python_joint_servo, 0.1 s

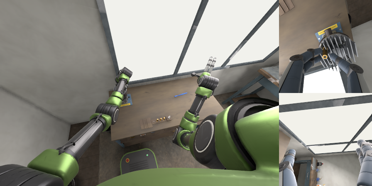R joints 40 10 121 0 -80 0, 547 -615 535, 77 -64 0, 0 0 100, 126, tips 0 -87 139, 12 86 140, -12 85 140. L joints -24 44 47 -39 -85 -92, 706 15 277, 6 -4 -100, 49 87 -1, 21, tips 0 20 145, 12 -17 146, -12 -17 146. Torso joints 834. Base. Camera 105 -18 1029, 56 -12 -82, -22 -98 0
right.servo_j([0.706, 0.168, 2.113, 0.007, -1.405, -0.007])
right.gripper.move(0.126)
right.move_thumb(0.000, -0.087, 0.139)
right.move_index(0.012, 0.086, 0.140)
right.move_middle(-0.012, 0.085, 0.140)
left.servo_j([-0.420, 0.770, 0.822, -0.686, -1.476, -1.607])
left.gripper.move(0.021)
left.move_thumb(0.000, 0.020, 0.145)
left.move_index(0.012, -0.017, 0.146)
left.move_middle(-0.012, -0.017, 0.146)
torso.move(0.834)
base.move(0.000, 0.000, 0.000)

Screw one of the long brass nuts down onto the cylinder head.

right.servo_j([0.706, 0.167, 2.115, 0.007, -1.406, -0.007])
right.move_index(0.012, 0.087, 0.139)
right.move_middle(-0.012, 0.086, 0.139)
left.servo_j([-0.409, 0.863, 0.662, -0.608, -1.708, -1.066])
left.move_thumb(0.000, 0.019, 0.145)
left.move_index(0.012, -0.018, 0.146)
left.move_middle(-0.012, -0.019, 0.147)
